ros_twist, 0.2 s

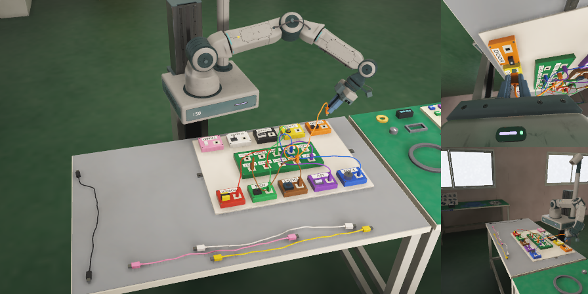R 339 465 133, -16 -56 -81, 96 -27 0, 15. Base. Camera 1718 -583 1241, -73 29 -62, 37 93 0

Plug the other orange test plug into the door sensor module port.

twist: {linear: {x: -0.044, y: 0.030, z: -0.147}, angular: {x: -0.22, y: 0.04, z: 0.46}}
gripper: {position: 0.000}
cmd_vel: {linear: {x: 0.000, y: 0.000}, angular: {z: 0.00}}
